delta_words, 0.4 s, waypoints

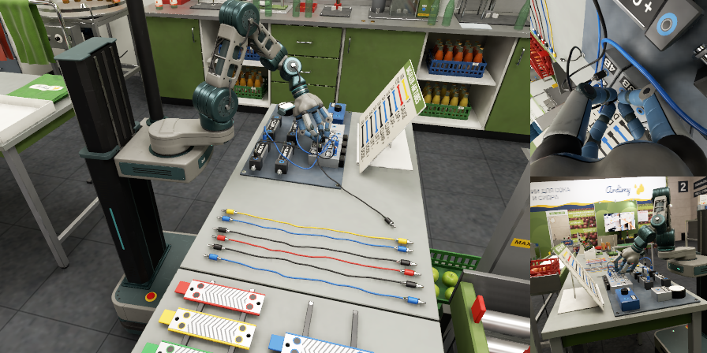R 191 657 1147, 40 75 -53, 47 33 82, 9, tips 0 -17 157, 12 0 154, 0 11 154, -20 0 157. Base. Camera 1584, 0 59 81, 100 1 0

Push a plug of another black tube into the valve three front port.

R down 6 close 9t500507497i495500498m500495498r512500495 B500500500
